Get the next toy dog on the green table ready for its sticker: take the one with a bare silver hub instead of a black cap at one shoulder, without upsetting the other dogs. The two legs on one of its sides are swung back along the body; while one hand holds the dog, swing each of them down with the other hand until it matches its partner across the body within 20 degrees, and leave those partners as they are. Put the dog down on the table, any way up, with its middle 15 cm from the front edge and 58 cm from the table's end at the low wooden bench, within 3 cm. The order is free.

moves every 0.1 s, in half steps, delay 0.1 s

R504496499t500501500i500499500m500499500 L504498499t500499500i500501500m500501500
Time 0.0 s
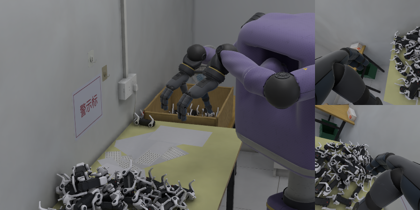C520 R516663711500600501412500453083t517489604i526592607m507592607e580638780 L529643630500600500588500548083t517511604i526408607m507408607e581605572

R496494498t500508501i500493500m500493500 L502496499498502501500t500489501i500512500m500512500
R487488495502502499500t500511503i500492502m500496501 L501492497497504502500e499484498
R470476491501506497500t500507501i500495500m500495500 L498484497495508503500t500485501i500512500m500512500e498464497
R452464486502508496500t500504500i500496500m500496500 L494476494493514504500t500494500i500510500m500510500e500462493
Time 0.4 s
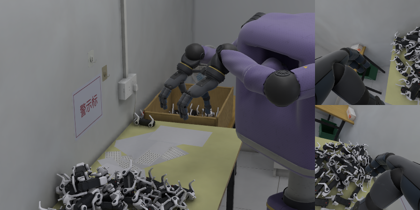C520 R514662710501600501411501454075t517496606i526586607m507586607e577637780 L529642630499600498589502545068t517501605i526418607m507418607e581604572

R441456484503510493500 L493472493489518505500t500494500i500505500m500505500
R438452484503512493500i500497499m500497499e406436493 L493468493487518506500t500499500i500501500m500501500
R439454485501512494500t500514501i500490500m500495500e418428493 L494468494489518505500t500488500i500506500m500503500
R445458486502510496500t500506501i500496500m500498500 L494468494489518505500t500494501i500504500m500502500
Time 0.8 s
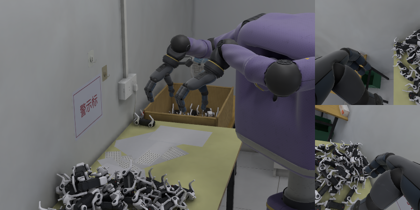C520 R500653707506600503408506462068t517499606i526583607m507583607e559628779 L526636629494599490594509533056t517495606i526424607m507424607e581596570

R451460487502508496500t500498500i500500501 L494470494489518505500t501485499i500511498m500506499
R454462490501508497500i500502500e453480474 L493472493489518505500t500504500i500499500m500499500
R451460487501510497500i500502500 L493470493488520508500i500498500m500498500
R444458485502510496500 L492466491487520509500
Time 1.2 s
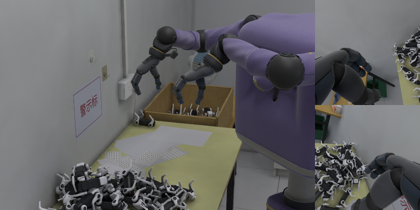C520 R489645705509600503406510468065t517501606i526581607m507581607e546618775 L524630627489598483597514519042t517487606i526429606m507429606e582591569

R440454482502510496500 L490464492486522507500
R432448481502512496500 L489460491484524506500
R422442480503512493500 L489456491484528508500
R418438478503512493500 L486454490482530510500
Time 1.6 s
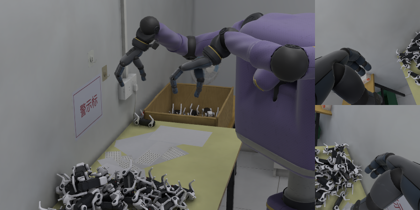C520 R474635702515599504404515477067t517499606i526581607m507581607e534622761 L520622625480595474598521499051t517493606i526426607m507426607e583586567

R418436478504514495500 L485452488481530511500
R419438480502514496500 L488454489482528510500
R422440480502514496500 L492460491486526507500
R430446482502514496500 L493466493487522506500
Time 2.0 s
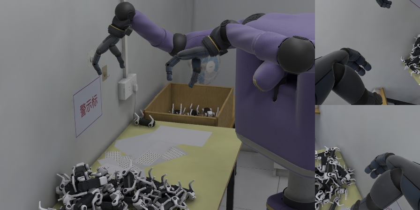C520 R455622697521598504403521487067t517499606i526581607m507581607e520614741 L516613623467589468593526474051t517493606i526426607m507426607e587579563

R437450482502512496500 L493470493489518505500
R453464488502508499500 L496478493492512506500
R474476493503504501500 L499484496495508503500
R489488498501502502500
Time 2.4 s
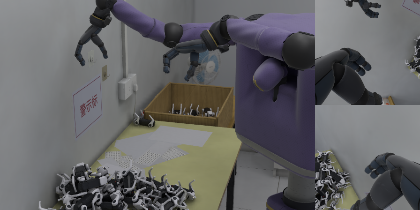C520 R444614694525597503403525494067t517499606i526581607m507581607e514601725 L514607622460585466589527462051t517493606i526426607m507426607e589576561

L503494501498502501500
hold
L503498498
R504496499
hold
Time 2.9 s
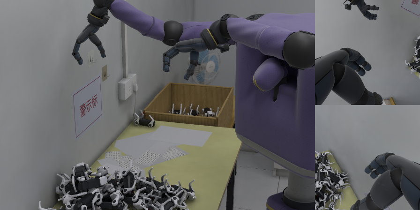C520 R442613694525597504403525495067t517499606i526581607m507581607e514598723 L514607622459584465588526460051t517493606i526426607m507426607e589576561

hold
R507494500 L507496500
R509494499 L509496499
hold
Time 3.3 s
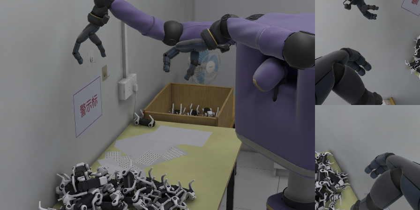C520 R442613694525597504403525495067t517499606i526581607m507581607e514598723 L514607622459584465588526460051t517493606i526426607m507426607e589576561

R506496498
R504496499
hold
R504498499 L503500498
R504504499e498506494 L504506499e500510500
R504514499e496516491 L504514499
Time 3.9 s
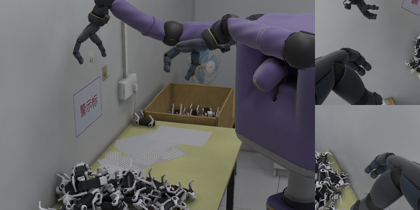C520 R442613694525597504403525495067t517499606i526581607m507581607e514599723 L514607621459584465588526460051t517493606i526426607m507426607e589576561

R504522499e498526489 L502520499e500520500
R503526498500500500500e496532491 L502526499e497526499
R504534499e496540491 L504536499e497536499
R506540498e496546493 L504542499e496538498
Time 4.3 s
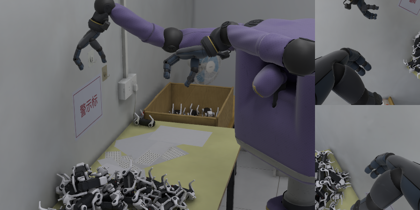C520 R442619694525597504403525495067t517499606i526581607m507581607e513605723 L514613621459584465588526460051t517493606i526426607m507426607e589580561

R505544497e497548495 L504544499e496538498
R504544499e497546495 L504544499e496538498
R504530499e497536495 L503534498e496534498
R504524499e496530493 L503526498e497530499
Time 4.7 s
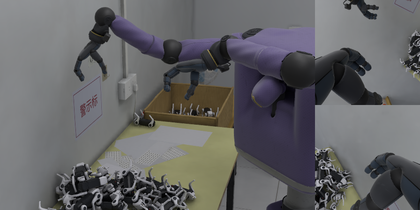C520 R442629694525597504403525495067t517499606i526581607m507581607e513616722 L514623621459584465588526460051t517493606i526426607m507426607e588588560

R504528499e495532496 L504526499e497530499
R503534498e495538496 L504532499e496534498
R503536498e494542494 L502538499e494538499
R504536499e494544494 L502538499e493540497
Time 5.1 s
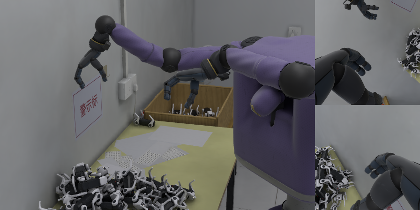C520 R442636694525597504403525495067t517499606i526581607m507581607e512624722 L514630621459584465588526460051t517493606i526426607m507426607e588594560

R504534499e494540494 L504534499e493538497
R504530499e494536494 L504530499e495534496
R504530499e495536496 L504532499e495534496
R504530499e493536497 L503530498502500499500e496534498
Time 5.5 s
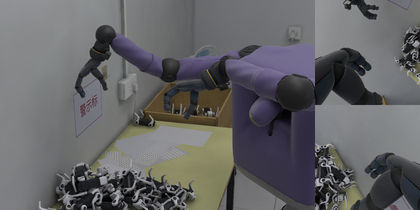C520 R442644694525597504403525495067t517499606i526581607m507581607e511633722 L514638621459584465588526460051t517493606i526426607m507426607e587602559

R504532499e492538496 L503532498e493536497
R504530499502500499500e494538494 L502532499e493536497
R503536498e492542496 L503536501e492538498
R503542501e492550496 L504542499e491542497
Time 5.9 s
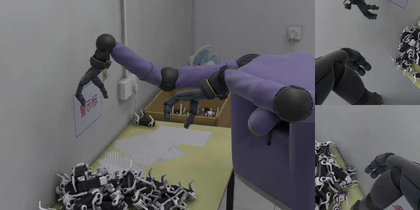C520 R442652694525597504403526495067t517499606i526581607m507581607e510642722 L514646621459585466588526460051t517493606i526426607m507426607e585610558

R503540501e492550496 L503540498e491542497
R503538498e493548497 L503538498e491542497
R503536498e492546498 L504538499e491542497
R504538499e491548497 L504538499e489542495
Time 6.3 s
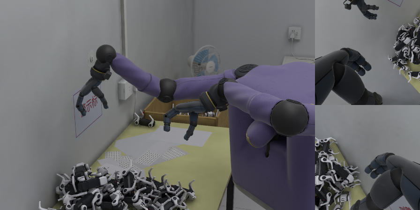C520 R442662694525597504403526495067t517499606i526581607m507581607e508653722 L514656621459585466588526460051t517493606i526426607m507426607e584619558

R504540499e492552496 L503540501e488544496
R504536499e492546496 L502536499e488540496
R504532499e491542497 L503534498e491536497
R504534499e491544497 L504536499e489538495
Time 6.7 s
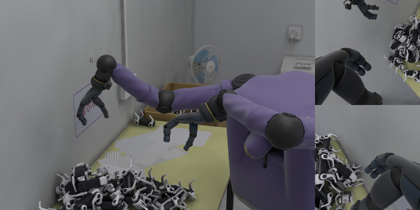C520 R442671694525597504403526495067t517499606i526581607m507581607e507664723 L514664621459585466588526460051t517493606i526426607m507426607e581627557

R503536498e491546497 L504538499e488540496
R503538501e491548497 L503538501e488542496
R503534501e491544501 L502536499e488540496
R504534499e490540507 L503534498e488538496
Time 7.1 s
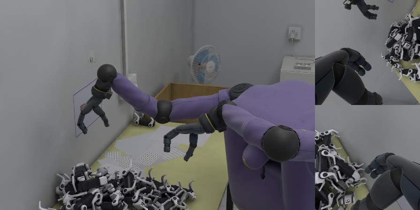C520 R442679694525597504403526495067t517499606i526581607m507581607e505675723 L514673621459585466588526460051t517493606i526426607m507426607e579636556

R504534499e491538511 L504534499e487538495
R504536499e490538514 L504538499e485540496
R504536499e490538514 L504538499e485540496
R504532499e489536512 L504532499e485538496
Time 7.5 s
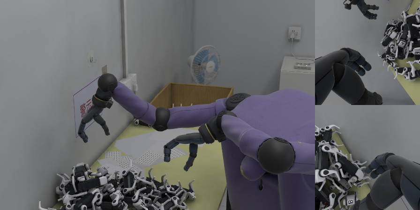C520 R442688694525597504403526495067t517499606i526581607m507581607e503684726 L514682621459585466588526460051t517493606i526426607m507426607e576644555

R504524499e488534508 L506526501e486534497
R504516499e493526504 L504518499498500501500e489524498
R504508499498500501500e497514502 L504510499
R506500501e499504503
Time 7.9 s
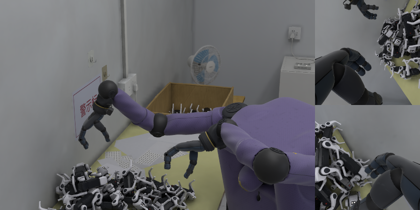C520 R442693694525597504403525495067t517499606i526581607m507581607e501691728 L514687621459584465588526460051t517493606i526426607m507426607e574650554

hold
hold
R491502494
R479506490e495488489
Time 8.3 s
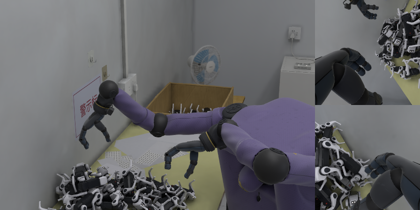C520 R442694694525597504403525495067t517499606i526581607m507581607e501691729 L514688621459584465588526460051t517493606i526426607m507426607e573651554

R460510484498498501500e491478480
R441514480497498502500e487476463
R434516477497498502500
R437516478497498502500
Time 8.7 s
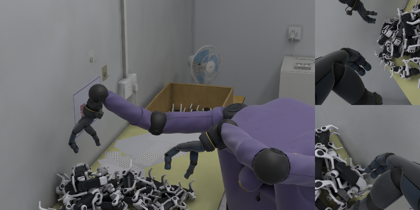C520 R433696691525597503403525494067t517499606i526581607m507581607e499687725 L514688621459584465588526460051t517493606i526426607m507426607e573651554

R454510482
R476506490
R491500494
R499498498498500501500
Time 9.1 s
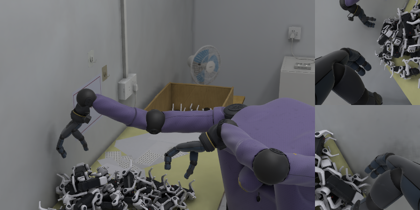C520 R422699687524597501403524493067t517499606i526581607m507581607e497682716 L514688621459584465588526460051t517493606i526426607m507426607e573651554

hold
L503498501
hold
hold
R504504499
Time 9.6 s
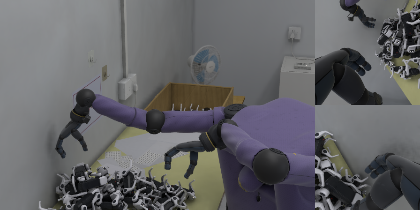C520 R422699687524597501403524492067t517499606i526581607m507581607e497682715 L514688621459584465588526460051t517493606i526426607m507426607e573651554

R504512499
R504524499499500498500
R504534499
R504540499499498498500
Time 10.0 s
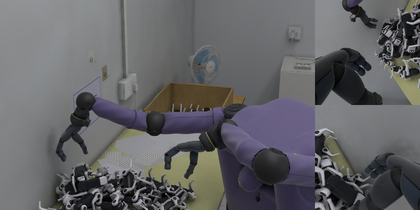C520 R422704687525597500403525492067t517499606i526581607m507581607e497684716 L514688621459584465588526460051t517493606i526426607m507426607e573651554

R503540501499498498500
R504536499499500498500
R507528500
R509522499
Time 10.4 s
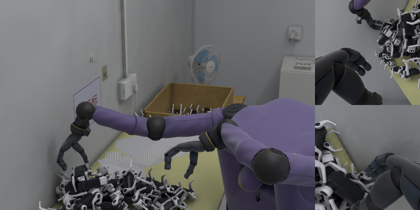C520 R422713687526596500404526491067t517499606i526581607m507581607e498689717 L514688622459584465588526460051t517493606i526426607m507426607e573651554

R509518499t500505500i500495500m500495500
R509514499t500511500i500489500m500489500
R508512497i500489500m500489500
R508510497t500510500i500488500m500488500
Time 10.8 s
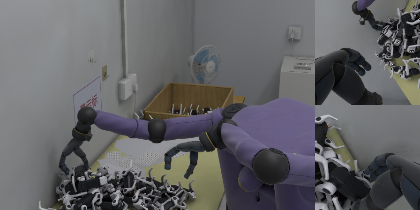C520 R423717687526597500404526492054t517505606i526575607m507575607e499693719 L514688622459584465588526460051t517493606i526426607m507426607e573651554

R506504498t500497500i500488500m500488500
Ri500487500m500487500
Rt500499500i500493500m500500499
Rt501510499i500499498m500501499
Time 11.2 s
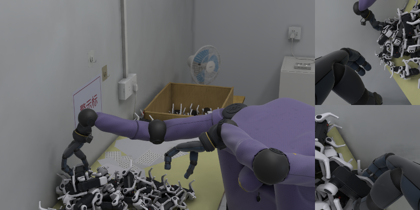C520 R424719687526597500404526492043t517504606i526562607m507562607e499694719 L514688621459584465588526460051t517493606i526426607m507426607e573651554

Rt501519499i500497498m500502499
Rt501523497i500493497m500499499
Rt500518498i500490497m500496499
Rt501519497i500486496m500491498
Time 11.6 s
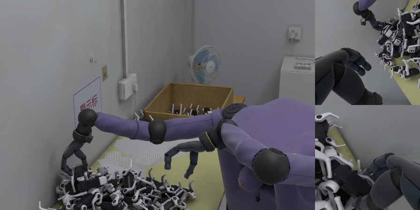C520 R424719687526596500404526491040t517510606i526566607m507566607e499694719 L514688621459584465588526460051t517493606i526426607m507426607e573651554

Ri500485496
hold
hold
R503492501
R503488501
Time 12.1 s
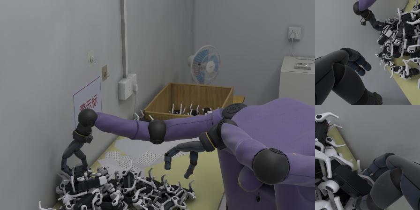C520 R424719687526596500404526491039t517510606i526565607m507565607e499694719 L514688621459584465588526460051t517493606i526426607m507426607e573651554

R501480502
R499472503
R498466504
R499462506
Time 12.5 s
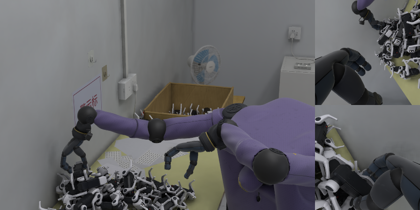C520 R423716687526596500404526492039t517510606i526565607m507565607e499692719 L514688621459584465588526460051t517493606i526426607m507426607e573651554

R497456507
R499452506t499519497
R505448504
R511442502
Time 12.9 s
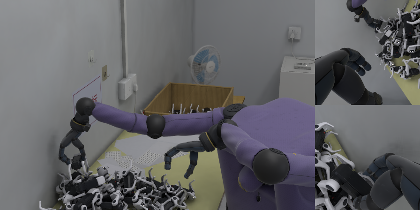C520 R422707688526596499404526491039t517510606i526565607m507565607e498687717 L514688621459584465588526460051t517493606i526426607m507426607e573651554

R518440498
R524440493
R520454494
R515470497
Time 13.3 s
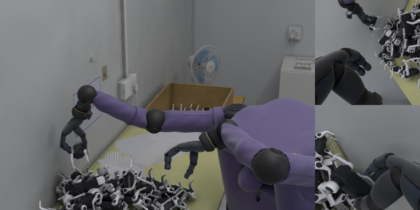C520 R425695688526597500404526491039t517510606i526565607m507565607e497681716 L514688622459584465588526460051t517493606i526426607m507426607e573651554

R508484497
hold
R504496499
hold
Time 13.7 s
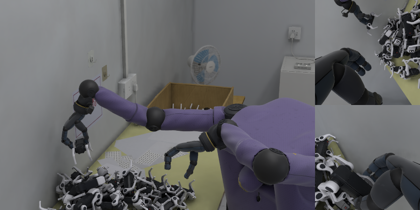C520 R426692688526597500404526491039t517510606i526565607m507565607e497680716 L514688621459584465588526460051t517493606i526426607m507426607e573651554

Re501494502
Re503488508
R504496499e501480512
Re502480513
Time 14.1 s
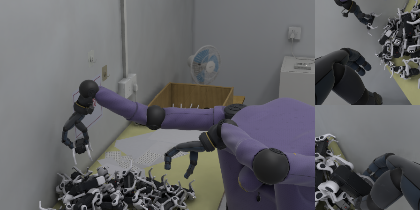C520 R426692688526596500404526491039t517510606i526565607m507565607e497679717 L514688621459584465588526460051t517493606i526426607m507426607e573651554

Re502480511
Re504482509
R504496499e504480509
Re503478508
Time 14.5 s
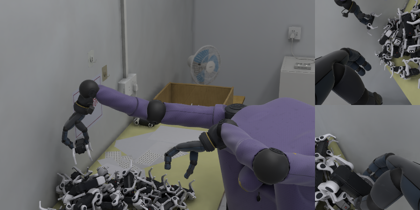C520 R426692688526597500404526492039t517510606i526565607m507565607e498675721 L514688622459584465588526460051t517493606i526426607m507426607e573651554

Re504478507
Re503478505
R504496499e502476503
Re504478502
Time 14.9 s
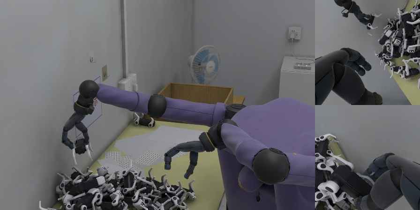C520 R426692688526597500404526491039t517510606i526565607m507565607e499670724 L514688621459584465588526460051t517493606i526426607m507426607e573651554

R504496499e503478501
Re501478497
R504498499499500498500e502480496
Re505476497
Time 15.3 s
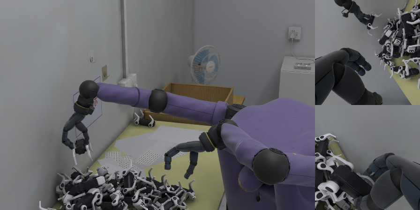C520 R426692688526597500404526491039t517510606i526565607m507565607e500665726 L514688621459584465588526460051t517493606i526426607m507426607e573651554

Re504474495
Re503480493
Re502482492
Re504476492
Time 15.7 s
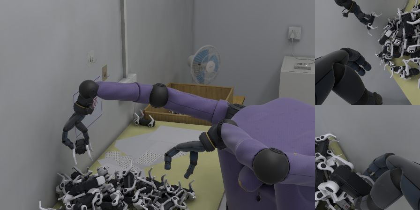C520 R426692688527596499404526491039t517510606i526565607m507565607e501660727 L514688621459584465588526460051t517493606i526426607m507426607e573651554

hold
R504494499
hold
hold
hold
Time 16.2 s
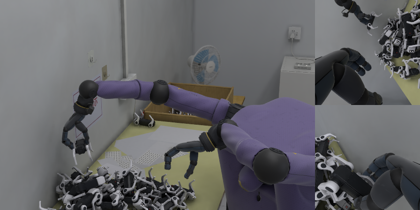C520 R426692688527596499404526491039t517510606i526565607m507565607e502657727 L514688621459584465588526460051t517493606i526426607m507426607e573651554

R514494496496496501500 L502490506504504502500
R527490494490492499500 L496482515508508504500
R547484490483484500500 L486470529516516506500
R564480484473476499500 L480458542524522510500
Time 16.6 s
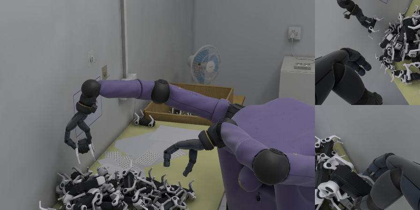C520 R430691687527596495404526486039t517510606i526565607m507565607e503657730 L513686624456585471585530457051t517493606i526426607m507426607e573651554

R577476482467472498500 L476450550528528513500
R586474478464470497500 L470446556531532513500
R590474476462468497500 L468444560533532514500
R588476477462468497500 L468446560533532514500
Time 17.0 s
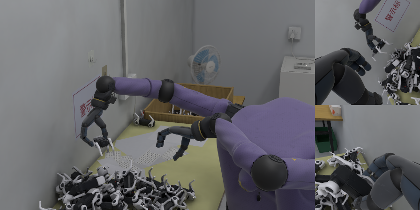C520 R446686682530593478411520460039t516510606i526565607m507565607e509661746 L506675637446584500572547448051t517493606i526426607m507426607e572655553

R586474478463468496500 L470446559533532514500
R585476476463468496500 L469448557532532515500
R579476478464470497500 L468456553528528513500
R569480480469474497500 L470468549524524510500
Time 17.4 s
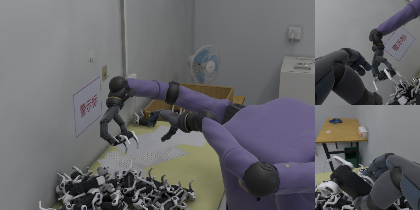C520 R465681676539584462423506436039t516510606i526565607m507565607e515667757 L498664651442574533554565447051t517493606i526426607m507426607e568662557

R550484485479482497500 L475484541517516508500
R532490490487488499500 L478500529512510504500
R517494496493494500500 L487506516
R508496497497498499500 L493506507
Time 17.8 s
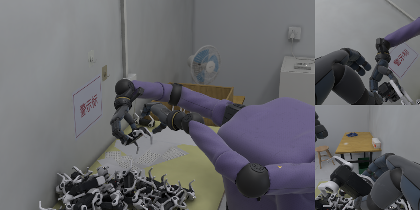C520 R474679674545578456432497427039t516510606i526565607m507565607e519670761 L493662659443568547545573449051t517493606i526426607m507426607e564666563

L501502504
hold
hold
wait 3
R502498499
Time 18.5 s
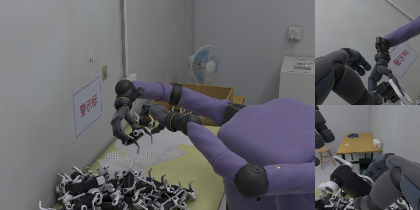C520 R474679673545577455432497427039t516510606i526565607m507565607e519670761 L492663660443567547545574449051t517493606i526426607m507426607e563667565

hold
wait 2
L499502503501500502500
L496508508
L487518513501498502500e493510514
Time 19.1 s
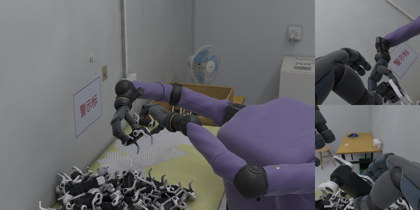C520 R474679673545577455432497427039t516510606i526565607m507565607e519670761 L491663661443567548544574450051t517493606i526426607m507426607e563668565

Re498494497 L483524518e492504520
L485524520e491500523
L485520517e493500522
L486518514e491504523
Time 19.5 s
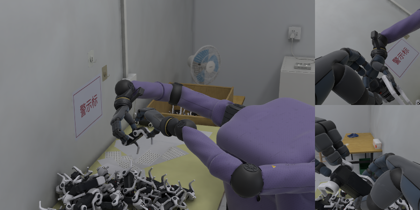C520 R474679673545577455432497427039t516510606i526565607m507565607e519670761 L487669665442567547545574450051t517493606i526426607m507426607e561669569

L486516512501498502500e493510519
L488516511e493512519
L489512509t500494500i500506500m500506500e496510515
L494510509t500488500i500512500m500512500e496508512
